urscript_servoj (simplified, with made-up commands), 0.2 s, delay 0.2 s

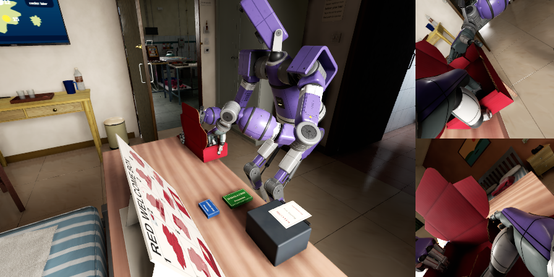R joints 34 19 -2 97 89 -51 11, 514 -91 804, 0 97 -22, 100 0 0, 96, tips 15 -25 116, 21 119 116, 5 120 117, -13 120 113. L joints 72 34 -41 104 66 -84 -40, 495 94 795, 10 14 -99, -10 99 13, 5, tips 15 -37 123, 22 -56 123, 9 -57 123, -11 -43 56. Torso joints 349. Base. Camera 906 816 1254, -41 -81 -43, -89 46 -2
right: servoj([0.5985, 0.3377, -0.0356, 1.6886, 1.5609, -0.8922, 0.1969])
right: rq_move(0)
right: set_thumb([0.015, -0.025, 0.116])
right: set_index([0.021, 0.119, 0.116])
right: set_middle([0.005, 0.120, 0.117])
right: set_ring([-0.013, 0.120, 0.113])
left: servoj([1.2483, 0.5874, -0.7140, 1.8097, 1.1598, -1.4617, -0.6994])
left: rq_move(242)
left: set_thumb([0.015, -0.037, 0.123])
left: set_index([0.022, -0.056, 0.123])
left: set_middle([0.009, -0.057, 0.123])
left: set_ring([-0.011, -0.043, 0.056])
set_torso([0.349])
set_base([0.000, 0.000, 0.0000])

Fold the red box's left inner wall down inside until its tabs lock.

right: servoj([0.6042, 0.3366, -0.0377, 1.6819, 1.5616, -0.8942, 0.1943])
right: set_thumb([0.014, -0.024, 0.116])
right: set_index([0.022, 0.115, 0.118])
left: servoj([1.1674, 0.6112, -0.6577, 1.7750, 1.2361, -1.3585, -0.7980])
left: rq_move(255)
left: set_thumb([0.018, -0.058, 0.115])
left: set_index([0.021, -0.051, 0.121])
left: set_middle([0.005, -0.050, 0.120])
left: set_ring([-0.011, -0.044, 0.056])
